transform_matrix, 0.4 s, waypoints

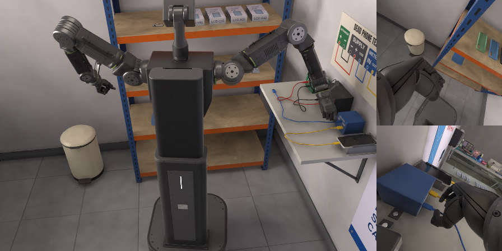R 131 -692 51, 2 -27 -96, -99 -12 2, 12, tips 14 22 90, 14 56 91, 6 37 56, -8 35 48, -19 34 44. L 273 393 113, 25 -78 -57, -52 -60 60, 0, tips 18 -37 68, 15 -40 105, 5 -37 63, -8 -33 56, -19 -32 50. Base. Camera -1220 -173 1026, 79 10 -60, 9 -99 -4
right matrix: 0.119 -0.993 0.015 0.131 -0.955 -0.119 -0.273 -0.692 0.273 0.018 -0.962 0.051; gripper: 0.012; thumb: 0.014 0.022 0.090; index: 0.014 0.056 0.091; middle: 0.006 0.037 0.056; ring: -0.008 0.035 0.048; little: -0.019 0.034 0.044
left matrix: 0.815 -0.525 0.248 0.273 -0.151 -0.604 -0.782 0.393 0.560 0.600 -0.572 0.113; gripper: 0.000; thumb: 0.018 -0.037 0.068; index: 0.015 -0.040 0.105; middle: 0.005 -0.037 0.063; ring: -0.008 -0.033 0.056; little: -0.019 -0.032 0.050
base: 0.000 0.000 0.000

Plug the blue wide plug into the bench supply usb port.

right matrix: 0.182 -0.982 0.054 0.126 -0.937 -0.190 -0.292 -0.668 0.297 0.002 -0.955 0.065; gripper: 0.011; thumb: 0.014 0.023 0.091; index: 0.014 0.057 0.091; middle: 0.006 0.037 0.061; ring: -0.008 0.034 0.054; little: -0.018 0.033 0.049
left matrix: 0.814 -0.525 0.248 0.273 -0.151 -0.604 -0.782 0.394 0.561 0.599 -0.571 0.113; thumb: 0.018 -0.038 0.068; index: 0.015 -0.040 0.104; ring: -0.008 -0.034 0.056; little: -0.019 -0.032 0.051
